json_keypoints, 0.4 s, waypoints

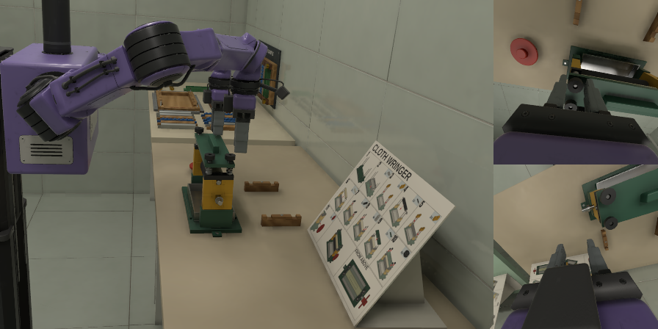R 472 -147 261, 0 -1 -100, 15 99 -1, 43. L 466 185 206, 0 0 -100, 0 -100 0, 35. Base. Camera 235 -1285 605, 21 92 -32, 98 -19 8
{"right": {"points": [472.0, -145.5, 380.5, 467.6, -178.2, 260.9, 476.9, -115.7, 260.2]}, "left": {"points": [466.7, 184.7, 326.4, 466.4, 157.3, 206.5, 466.2, 211.9, 206.4]}, "base": [0.0, 0.0, 0.000]}

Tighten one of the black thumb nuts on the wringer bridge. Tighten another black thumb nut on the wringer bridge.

{"right": {"points": [467.7, -65.8, 344.4, 489.0, -88.9, 224.4, 446.1, -42.5, 224.5]}, "left": {"points": [466.5, 185.4, 326.7, 489.2, 170.1, 206.7, 443.5, 200.1, 206.7]}, "base": [-0.2, 0.0, 0.000]}
